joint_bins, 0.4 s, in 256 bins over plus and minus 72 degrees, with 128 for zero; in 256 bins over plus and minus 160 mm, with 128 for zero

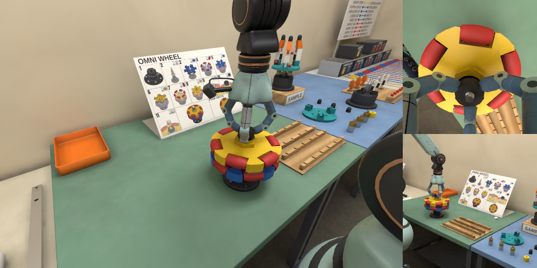R joints 22 -8 138 6 41 37, 246 -101 138, 0 0 -100, 46 -89 0, 31, tips 0 -23 132, 21 11 132, -20 12 132. Torso joints 211. Base. Camera 41 247 376, 61 -60 -51, -71 -71 -2

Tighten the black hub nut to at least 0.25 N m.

128 128 128 129 128 215 29 128 128 128 128 129 129 127 127 129 128 128 128 128
